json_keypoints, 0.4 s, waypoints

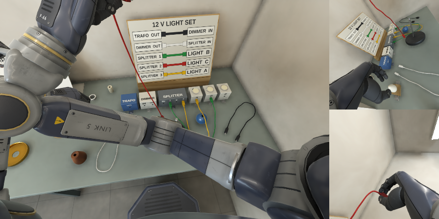R 420 34 586, 72 -64 -27, 20 -18 96, 6, tips 15 34 124, 23 54 125, 6 57 125, -10 42 56, -22 42 51. L 468 279 187, 0 0 -100, -57 82 0, 28, tips 15 -25 125, 24 -68 126, 6 -69 125, -10 -40 66, -21 -39 60. Base. Camera 103 -7 688, 54 -8 -84, -14 -99 0
{"right": {"points": [334.2, 111.0, 618.2, 417.6, 36.0, 573.5, 422.8, 31.3, 598.8], "thumb": [15.0, 34.1, 123.9], "index": [23.1, 53.8, 125.3], "middle": [5.8, 57.0, 125.4], "ring": [-10.5, 42.0, 56.0], "little": [-22.0, 41.7, 50.9]}, "left": {"points": [468.7, 279.9, 306.7, 454.5, 299.2, 186.7, 482.1, 259.4, 186.8], "thumb": [14.7, -25.0, 124.7], "index": [23.5, -68.2, 125.6], "middle": [6.3, -68.6, 125.3], "ring": [-9.9, -40.2, 65.7], "little": [-21.4, -39.2, 59.5]}, "base": [0.0, 0.0, 0.000]}

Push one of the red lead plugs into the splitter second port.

{"right": {"points": [326.7, 138.1, 615.4, 411.1, 63.0, 573.8, 415.1, 59.5, 593.1], "thumb": [16.3, 49.2, 118.9], "index": [21.6, 46.1, 122.4], "middle": [5.5, 49.5, 122.1], "ring": [-10.7, 42.2, 55.8], "little": [-21.6, 41.7, 50.9]}, "left": {"points": [468.8, 279.9, 306.8, 454.7, 299.3, 186.8, 482.3, 259.4, 186.9], "thumb": [14.8, -24.9, 124.6], "index": [23.5, -68.7, 125.6], "ring": [-10.0, -40.1, 65.2], "little": [-21.2, -39.2, 59.6]}}
